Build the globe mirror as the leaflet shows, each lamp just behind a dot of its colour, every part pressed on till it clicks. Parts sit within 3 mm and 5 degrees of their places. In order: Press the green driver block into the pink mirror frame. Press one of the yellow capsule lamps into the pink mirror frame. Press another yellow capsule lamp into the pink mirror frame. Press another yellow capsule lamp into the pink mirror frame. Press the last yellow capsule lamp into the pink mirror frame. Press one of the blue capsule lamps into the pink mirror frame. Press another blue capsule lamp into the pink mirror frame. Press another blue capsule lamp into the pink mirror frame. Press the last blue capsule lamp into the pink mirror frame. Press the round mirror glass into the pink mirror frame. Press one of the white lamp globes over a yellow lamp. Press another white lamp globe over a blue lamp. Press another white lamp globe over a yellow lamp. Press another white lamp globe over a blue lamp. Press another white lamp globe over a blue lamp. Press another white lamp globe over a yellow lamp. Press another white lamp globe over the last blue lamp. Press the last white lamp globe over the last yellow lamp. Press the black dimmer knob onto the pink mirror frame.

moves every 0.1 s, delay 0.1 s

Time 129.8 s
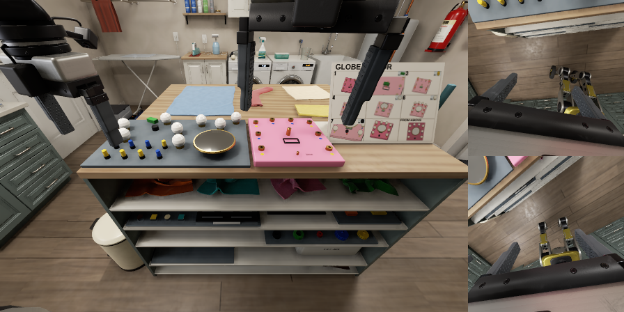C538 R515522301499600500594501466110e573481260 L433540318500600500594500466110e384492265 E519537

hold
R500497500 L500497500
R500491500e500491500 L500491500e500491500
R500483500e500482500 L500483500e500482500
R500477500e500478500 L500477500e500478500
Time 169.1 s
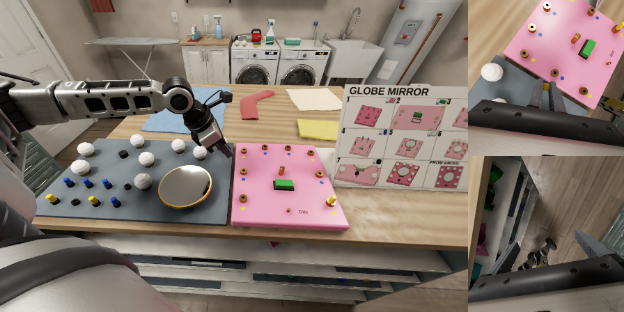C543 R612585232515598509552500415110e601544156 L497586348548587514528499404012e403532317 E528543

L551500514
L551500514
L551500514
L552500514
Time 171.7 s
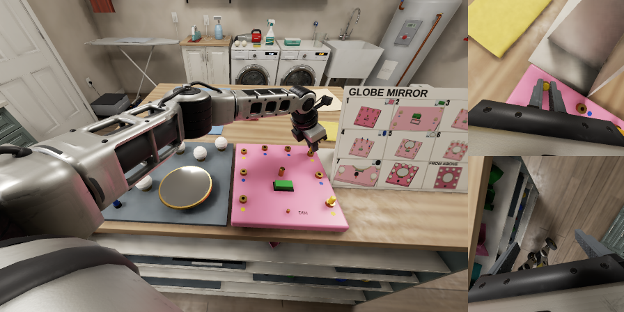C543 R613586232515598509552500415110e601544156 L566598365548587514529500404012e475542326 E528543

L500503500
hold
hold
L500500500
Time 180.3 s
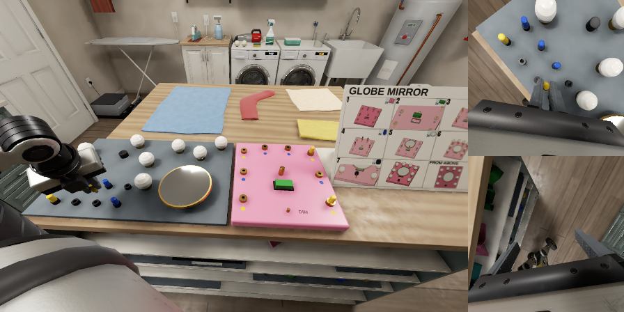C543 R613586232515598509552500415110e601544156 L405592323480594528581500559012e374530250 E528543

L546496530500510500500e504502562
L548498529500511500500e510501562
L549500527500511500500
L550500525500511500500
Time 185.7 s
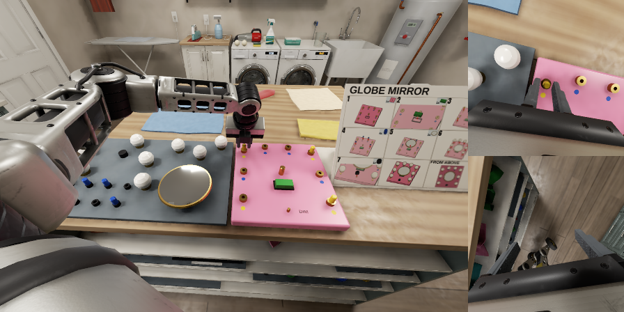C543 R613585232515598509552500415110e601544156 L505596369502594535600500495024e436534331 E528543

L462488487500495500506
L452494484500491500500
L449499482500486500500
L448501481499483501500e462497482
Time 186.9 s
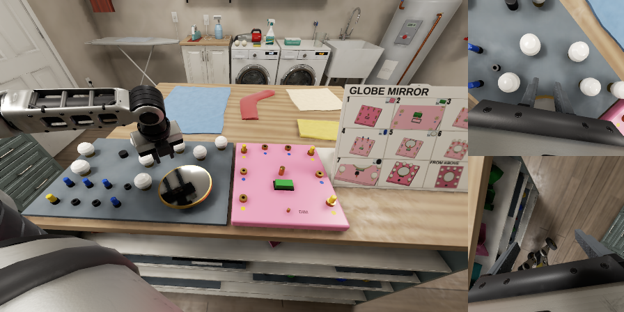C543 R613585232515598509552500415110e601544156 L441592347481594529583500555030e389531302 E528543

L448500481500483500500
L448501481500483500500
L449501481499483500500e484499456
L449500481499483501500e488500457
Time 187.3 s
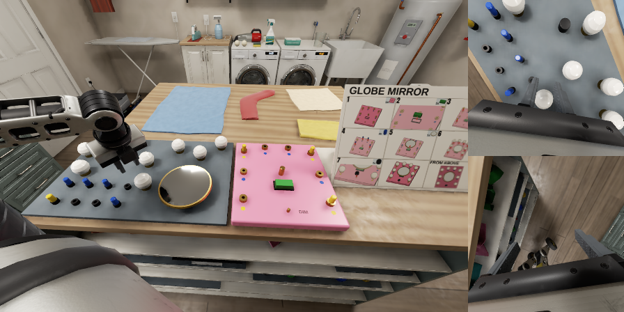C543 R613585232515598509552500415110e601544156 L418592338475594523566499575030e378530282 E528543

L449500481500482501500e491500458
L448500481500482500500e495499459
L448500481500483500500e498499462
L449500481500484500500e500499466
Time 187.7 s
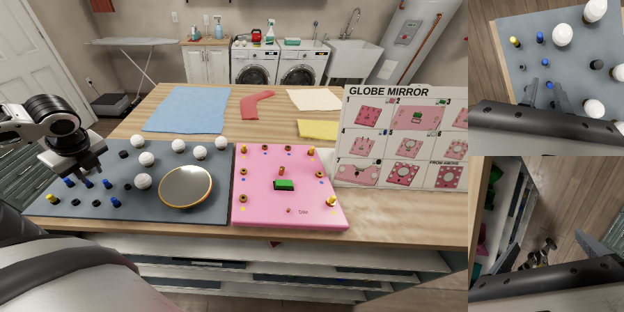C543 R613586232515598509552500415110e601544156 L395592330470594515544500590030e374530263 E528543

L450500481500485501500e501500470
L456502483500488501500
L464506487500493500500
L476509492
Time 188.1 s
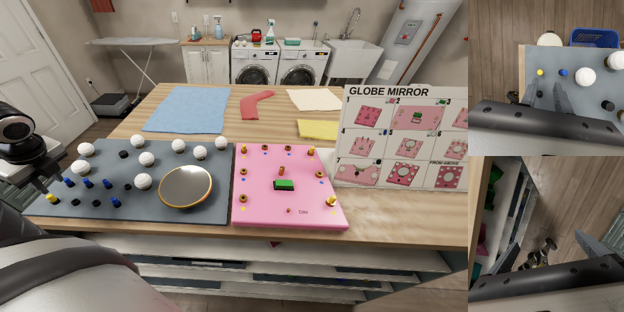C543 R613586232515598509552500415110e601544156 L374593322467594509524500597030e374530250 E528543

L488510496
L496507498
hold
hold
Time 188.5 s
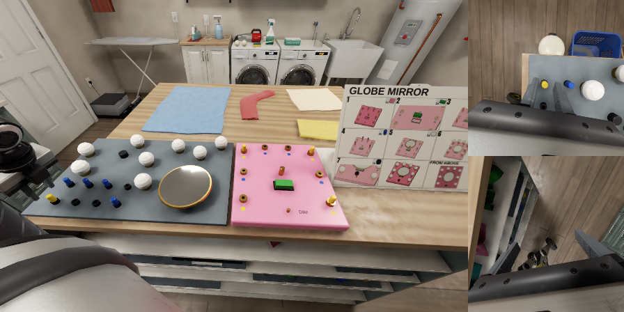C543 R613586232515598509552500415110e601544156 L369596321467594508524500597030e375529247 E528543

hold
L501506500
L501512500
L501514500
L501514500
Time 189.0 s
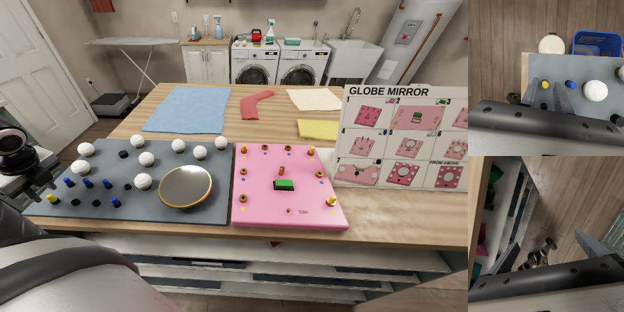C543 R613586232515598509552500415110e601544156 L369600320467594508523500597030e374530248 E528543

L501510500
L501506500
hold
L500501500
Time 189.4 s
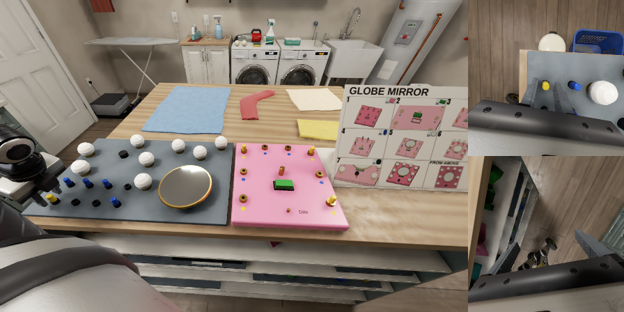C543 R613586232515598509552500415110e601544156 L369604320467594508523500597030e374530248 E528543

L500500500500500500470
hold
hold
hold
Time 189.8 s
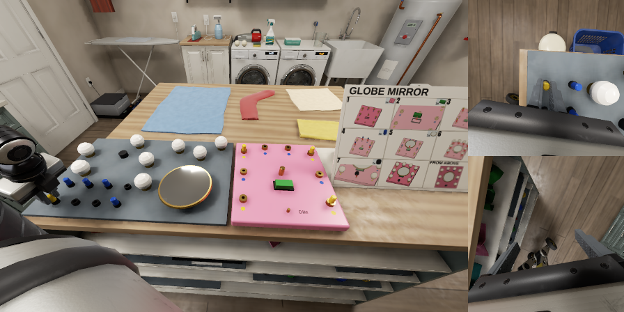C543 R613586232515598509552500415110e601544156 L369604320467594508523500597013e374530249 E528543

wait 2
L500490500
L503479501e500501496
L514471503
L526468506500502500500
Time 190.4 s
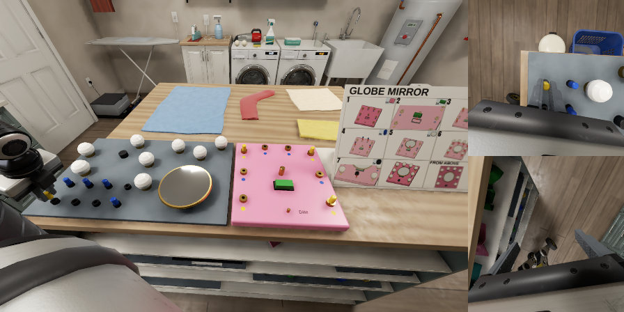C543 R613586232515598509552500415110e601544156 L371598321467594508523500597012e374530248 E528543

L538474509499507500500
L546483512500513500500
L551491514500516500500
L552495514500517500500e499503531
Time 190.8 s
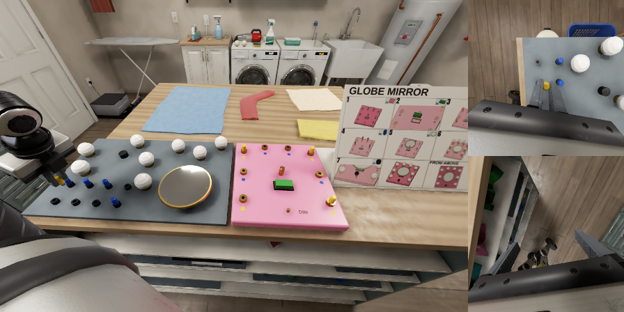C543 R612586232515598509552500415110e601544156 L386588324468594512534500594012e374529252 E528543

L552498513500517500500e501505535
L553499513500517500500
L553500511500518500500
L553500510500518500500
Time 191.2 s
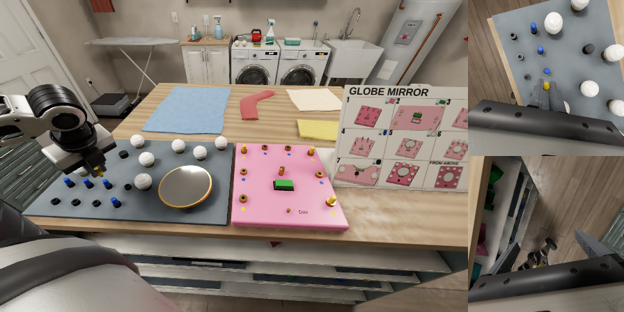C543 R613586232515598509552500415110e601544156 L413587331472594521560500580012e375530273 E528543

L554500508500518499500
L555500507499518499500
L554500504500518500500
L554501502500517500500
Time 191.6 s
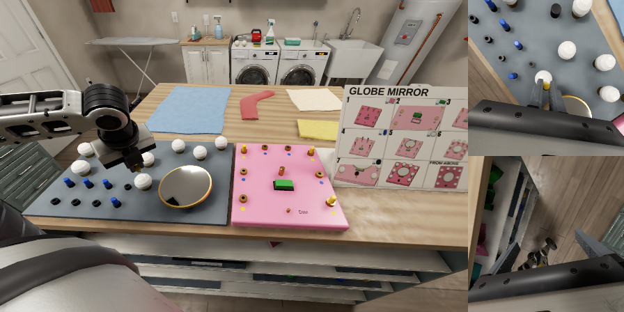C543 R613586232515598509552500415110e601544156 L437587334479594527580500560012e383530294 E528543

L554500500500517499500
L554500497500518499500
L554500494500518500500e537501541
L554500491500518500500e542499538
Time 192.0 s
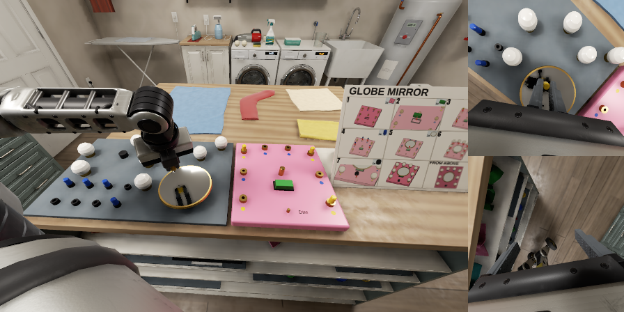C543 R613586232515598509552500415110e601544156 L458587333486594532592500539012e394532308 E528543

L553500488500518499500
L552500485500517499500
L551502483500517500500
L550504482500516500500
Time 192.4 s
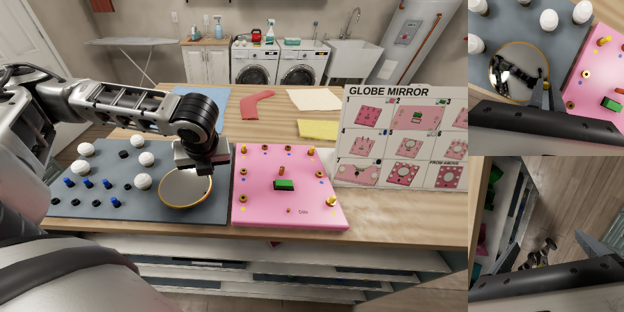C543 R613586232515598509552500415110e601544156 L485587327496594534599500510012e420533327 E528543

L543508483500512499500e544503515
L533512486499507499500
L520514492500503500500
L509513496500501500500
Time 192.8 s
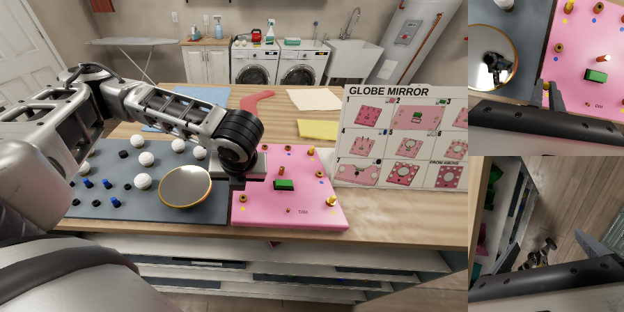C543 R612586232515598509552500415110e601544156 L502591320502594534600500494012e436535331 E528543

L503507499
hold
hold
L500503500
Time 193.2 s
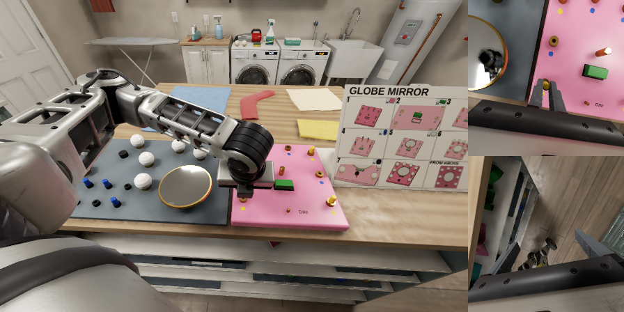C543 R613586232515598509552500415110e601544156 L503593319502594534600500494012e437536331 E528543

L500506499
L500507499
L501506500
L500505500
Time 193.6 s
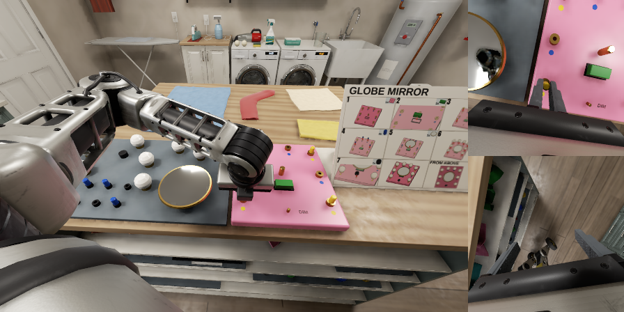C543 R613586232515598509552500415110e601544156 L503596319502594534600500494012e438538331 E528543

L500504500
L500503500
L500503500
L500503500
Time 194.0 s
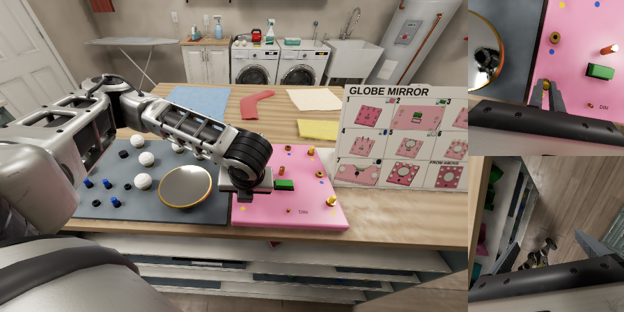C543 R613586232515598509552500415110e601544156 L503598319502594534600500494012e437539331 E528543

L500502500
L500501500
hold
hold
L500504500
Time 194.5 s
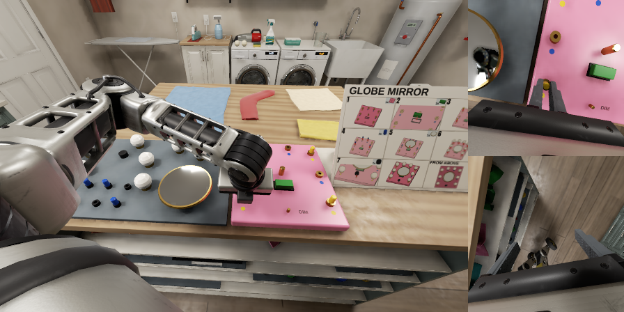C543 R613586232515598509552500415110e601544156 L503598319502594534600500494012e437539331 E528543

L500508500
L500509500
L500511499
L500513499
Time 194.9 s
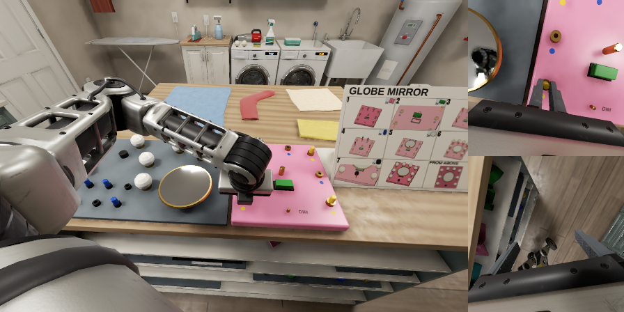C543 R613586232515598509552500415110e601544157 L503600319502594535600500494012e438540331 E528543

L500513500
L500514500
hold
L500513499
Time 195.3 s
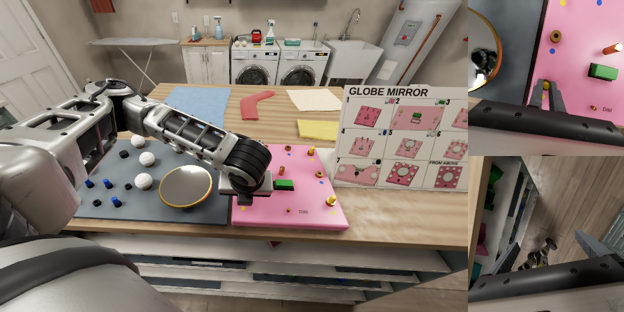C543 R613586232515598509552500415110e601544157 L503600320502593536600500494013e438540331 E528543

hold
L500512499
L500507499
L500501499
L500500499
L500500499499500500511
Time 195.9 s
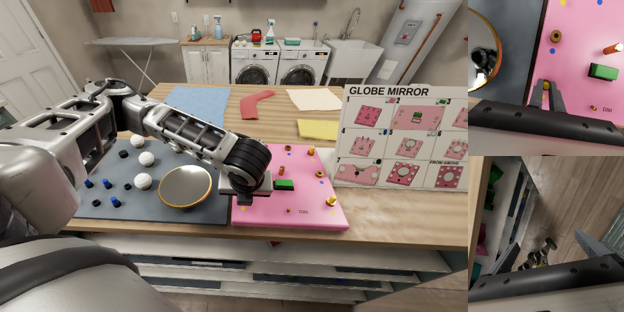C543 R612585232515598509552500415110e601544156 L503600319502594535600500494012e437540331 E528543

hold
hold
hold
L500498501
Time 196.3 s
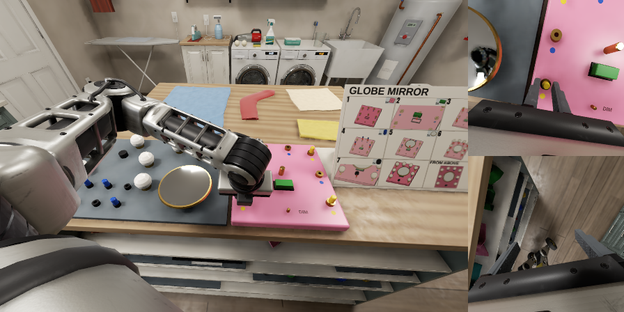C543 R613585232515598509552500415110e601544156 L503600319502594535600500494023e438540331 E528543

L498490501e497491501
L494481502
L480479508
L464481515499500500507
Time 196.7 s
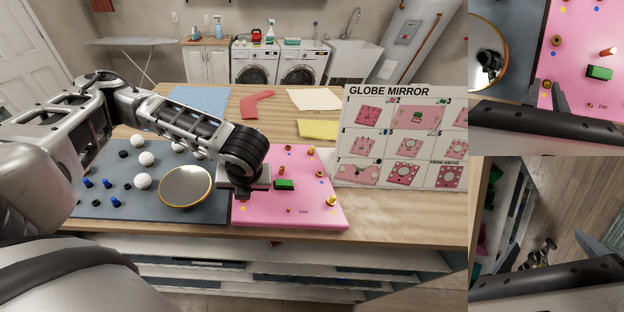C543 R612585232515598509552500415110e601544156 L501594320502594534600500494023e436537331 E528543

L454488518498500500500
L451495518497500500500
L449500517496500501500
L448501515497500501500
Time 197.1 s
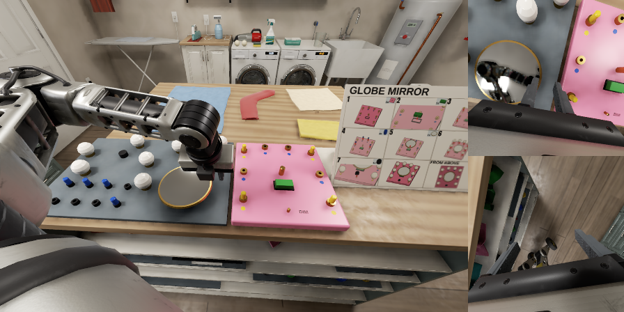C543 R613585232515598509552500415110e601544156 L481590328502595531600500494030e411533322 E528543

L447500511497500501500
L446500507497500500500
L446501502497500500500
L446501496496500501500
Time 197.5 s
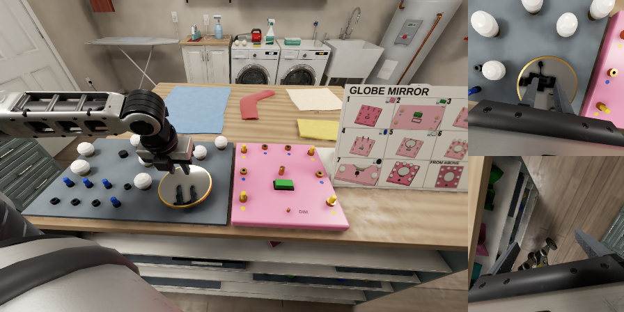C543 R613585232515598509552500415110e601544156 L457590332502596526600499494030e388531302 E528543

L447500489496499501500e473497442
L448500484497499501500e478499439
L450502479497500500500e486498436
L452504477497500500500e493496439
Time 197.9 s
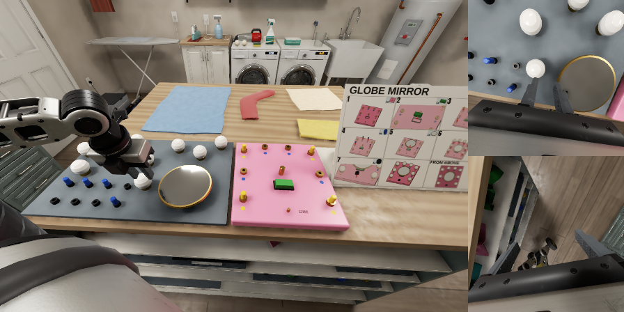C543 R613585232515598509552500415110e601544156 L431590326502598521600500494030e375530268 E528543

L459508479497500501500e497496449
L467512483498500501500e500496460
L479514489
L490512495
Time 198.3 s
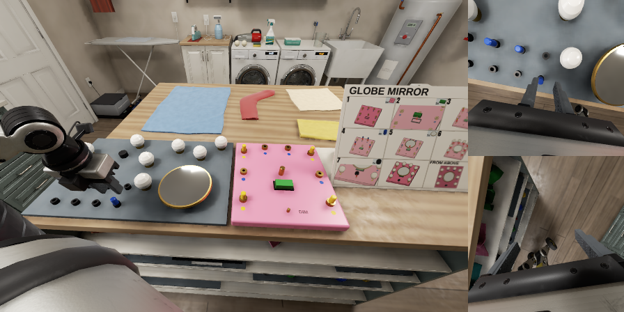C543 R613585232515598509552500415110e601544156 L416595318501598518600500494030e374528251 E528543

L496507499
hold
hold
L500500500
L500501500
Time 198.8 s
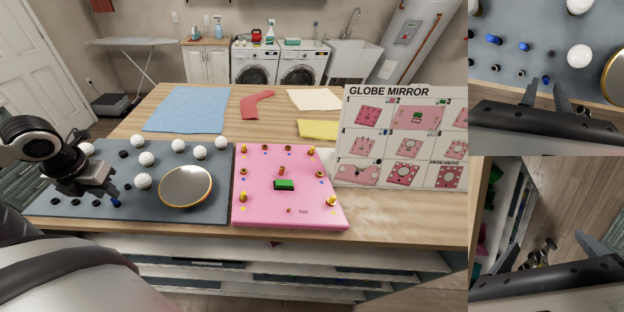C543 R613585232515598509552500415110e601544156 L415597318501598518600500494030e374528250 E528543

L500506500
L500512500
L500514500
L500514501
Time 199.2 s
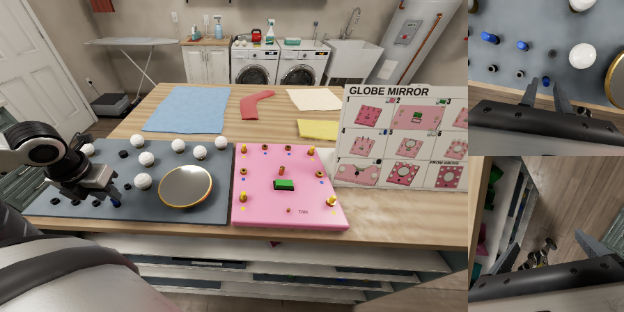C543 R613585232515598509552500415110e601544156 L415600318501598518600500494030e374527251 E528543

L500510501
L500506500
hold
L500501500
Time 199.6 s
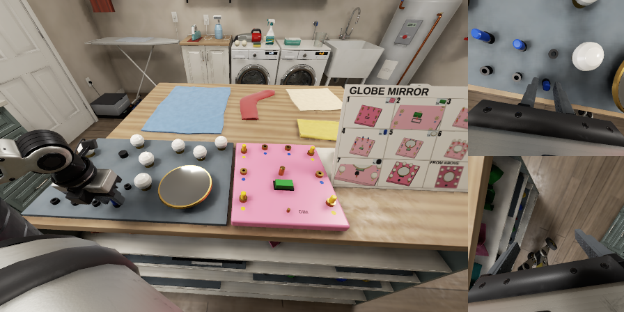C543 R613585232515598509552500415110e601544156 L415604318501598518600500494030e374527253 E528543

hold
L500500500500500500469
hold
hold
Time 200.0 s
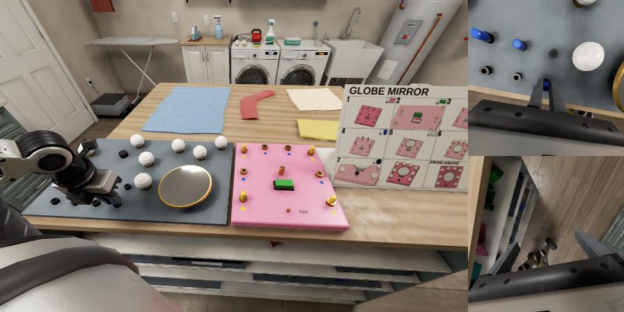C543 R613585232515598509552500415110e601544156 L415604318501598518600500494012e374527253 E528543

hold
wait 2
L501490500e500503495
L503479501
L514472506499501500500
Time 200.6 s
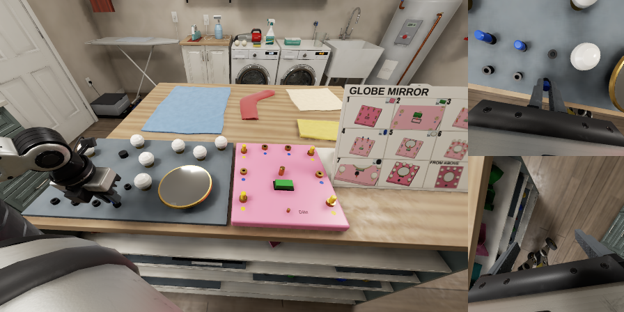C543 R613586232515598509552500415110e601544156 L415601318501598518600500494012e374528252 E528543

L528471512499502500500
L539478517500506500500
L546487520500510500500
L550494520500512500500
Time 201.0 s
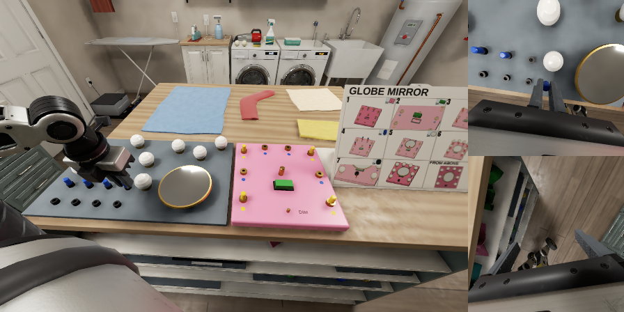C543 R613586232515598509552500415110e601544156 L432590325502599517599500485012e375529270 E528543

L551498520500513500500
L552500517500514499500
L553500514500514499500
L553500511501514500500
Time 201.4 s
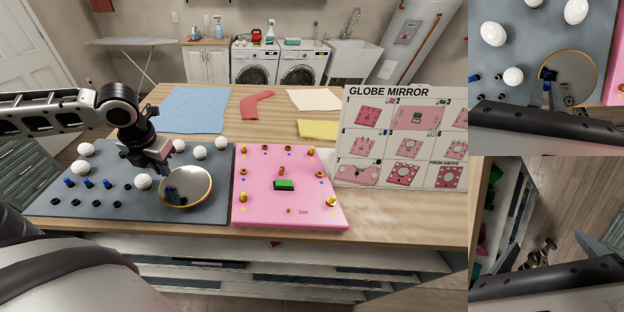C543 R612586232515598509552500415110e601544156 L452590332505599516595500468012e381530291 E528543

L553500510501515500500
L554500508500515499500e539501544
L554500507500514499500e542499539
L554499507500514500500e544500535
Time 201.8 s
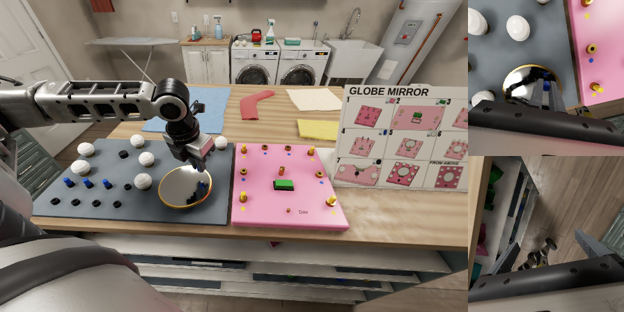C543 R612586232515598509552500415110e601544156 L476590336509599515585500447012e398532312 E528543

L554500505500514500500e548500531
L554500504500514499500
L554499505501514499500
L554500504501514499500
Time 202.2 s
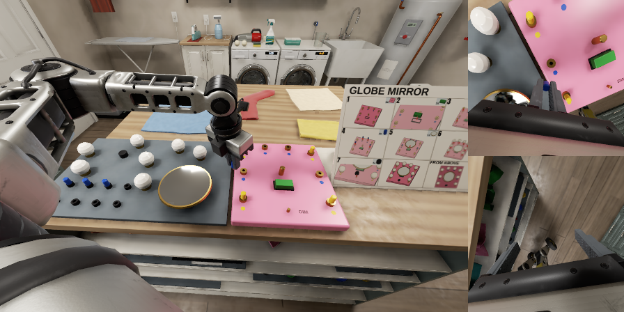C543 R612585232515598509552500415110e601544156 L500589338512599512572500430012e419531326 E528543

L554500503500514500500
L554500503500514500500
L554500503500514499500e551498505
Re500498500 L554500503500514499500
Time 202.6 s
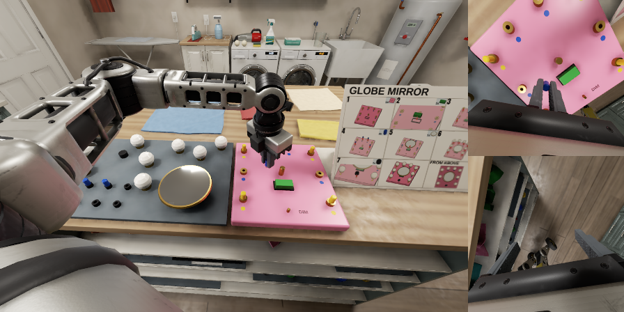C543 R612585232515598509552500415110e601544156 L524589339514599509555500416012e442532332 E528543

L553499503501514499500
L553500502501514499500
L552502502500513500500
L547504502500509500500
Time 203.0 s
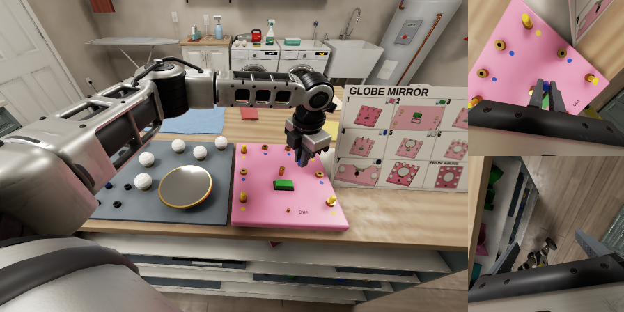C543 R613586232515598509552500415110e601544156 L548590339516599506536500407012e465532330 E528543

L538507502501505499500
L525509503501502499500
L512510503
L504507502
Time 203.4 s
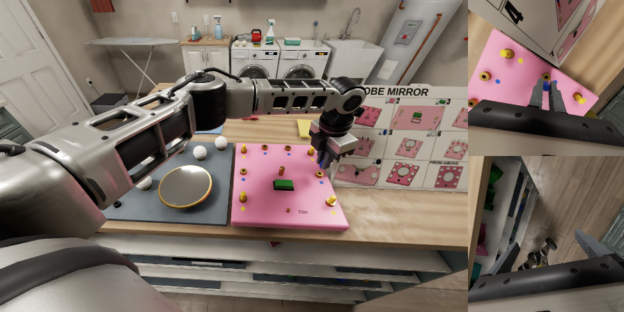C543 R612586232515598509552500415110e601544156 L563593340516599505529500404012e483535324 E528543

L501502501
hold
hold
L500503499
L500506499
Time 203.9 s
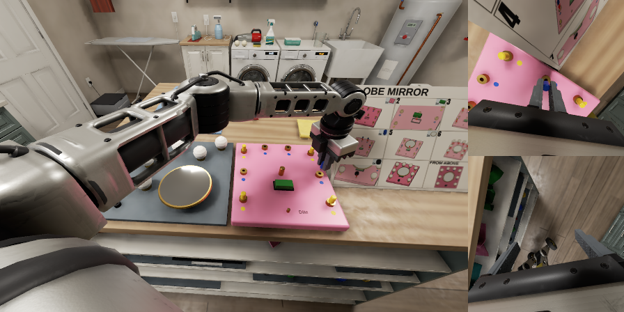C543 R613586232515598509552500415110e601544156 L564595340517598505529500404012e484536323 E528543

L500507499
L500506499
L500505499
L500503500
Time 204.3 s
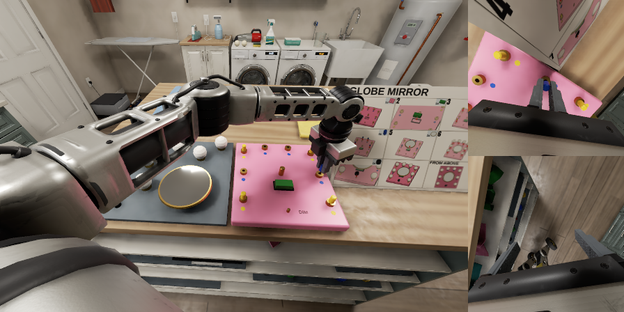C543 R613586232515598509552500415110e601544156 L564597340517598505529500404012e484538323 E528543

L500502500
L501502500
L501503500
L500503500
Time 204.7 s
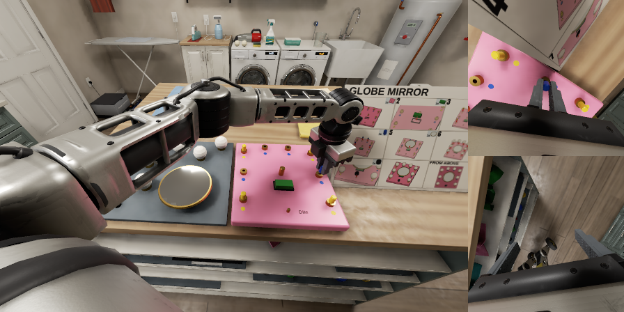C543 R613586232515598509552500415110e601544156 L564598340517598505529500404012e484538323 E528543

hold
hold
L500499500
L500497500
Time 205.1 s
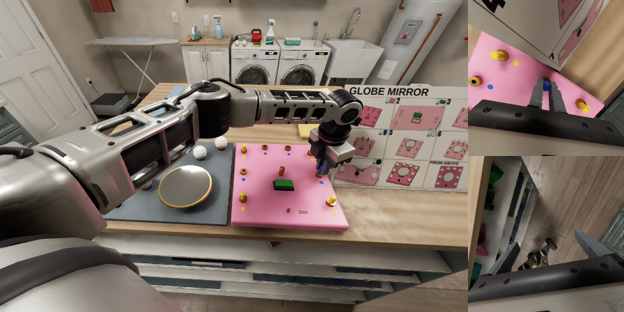C543 R613586232515598509552500415110e601544156 L564599340517598505529500404012e484538323 E528543

hold
L500498501
L500500501
L500501501
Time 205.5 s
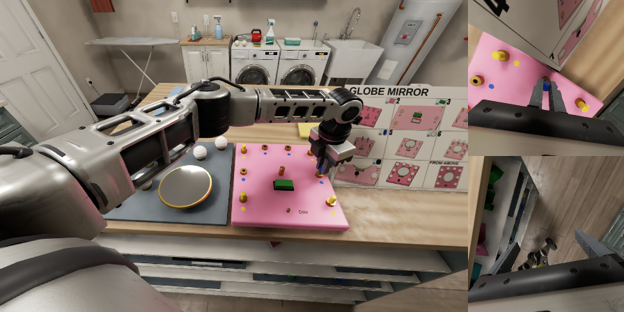C543 R613586232515598509552500415110e601544156 L564598340517598505529500404012e484538323 E528543

L500503500
L500504500
hold
hold
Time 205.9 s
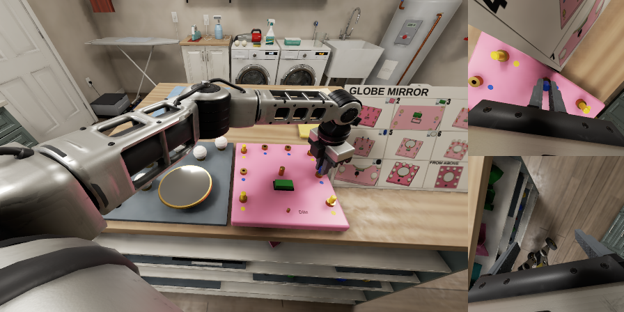C543 R613586232515598509552500415110e601544156 L564599340517598505529500404012e484539322 E528543

hold
L500504500
L500508500
L500509500
L499511500
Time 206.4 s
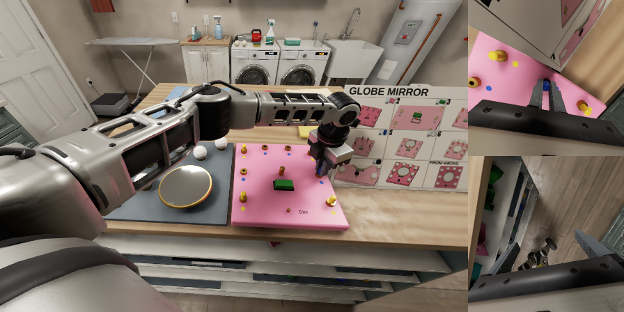C543 R613586232515598509552500415110e601544156 L564600340517598505529500404012e485539323 E528543

L499513500
L499514500
L500514500
hold
hold
